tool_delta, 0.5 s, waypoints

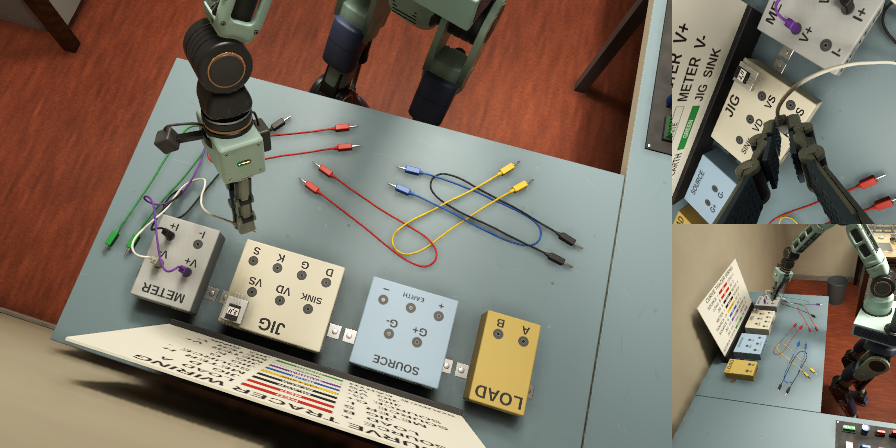R -154 802 260, -3 91 -41, -47 35 81, 11. Base. Camera 1772, -1 95 30, 100 1 0

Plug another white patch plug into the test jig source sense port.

R517458526496525454490
